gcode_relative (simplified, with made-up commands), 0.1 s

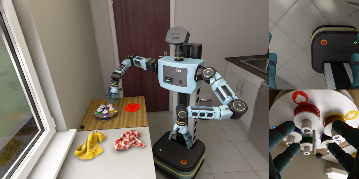R 393 -442 813, 40 -5 -92, 13 99 0, 49, tips 19 -33 131, 19 32 131, -19 29 131, -19 -29 131. L 390 197 719, 0 0 -100, 0 -100 0, 112, tips 19 66 131, 19 -66 131, -19 -66 131, -19 66 131. Base. Camera 1186 568 1493, -67 -61 -42, -65 76 -8

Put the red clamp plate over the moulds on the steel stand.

T1 G91 G1 X-9.8 Y4.6 Z-1.8 A0.1 B-0.3 C-9.7 S54.2
